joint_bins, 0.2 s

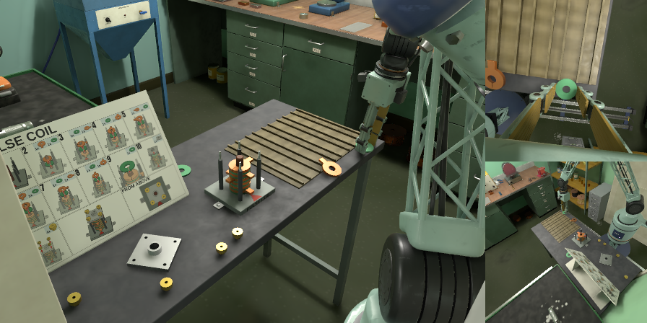R joints 69 32 113 10 32 -66, 311 -654 22, 11 -2 -99, -20 -98 0, 56. Torso joints 15. Base. Camera 57 509 693, 44 -71 -55, -85 -53 0

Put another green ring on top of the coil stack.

128 126 128 127 130 129 67 128 128 128 128
